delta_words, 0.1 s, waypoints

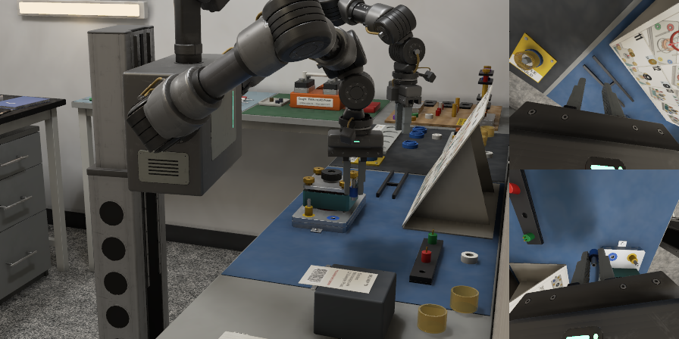R 207 452 1435, 1 100 0, -100 1 9, 16. L 399 426 1898, 0 100 0, 24 0 -97, 32. Base. Camera 566, 0 28 96, 100 0 0

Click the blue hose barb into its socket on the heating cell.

R left 35 down 40 away 65 ccw 15 tipleft 1 close 7 L up 1 near 1 tipaway 0 B500500500
